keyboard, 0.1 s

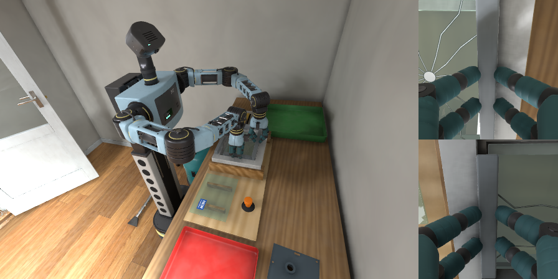R 65 649 700, 0 100 -1, 34 1 94, 11, tips 18 -14 130, 19 14 131, -19 14 131, -19 -14 130. L 186 641 799, 0 100 0, 94 0 -34, 11, tips 19 13 130, 19 -15 130, -19 -15 130, -19 13 131. Base. Camera 756, -7 61 79, 99 11 0

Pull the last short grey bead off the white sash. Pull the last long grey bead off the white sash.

R> r3 x11 L> r8 x11
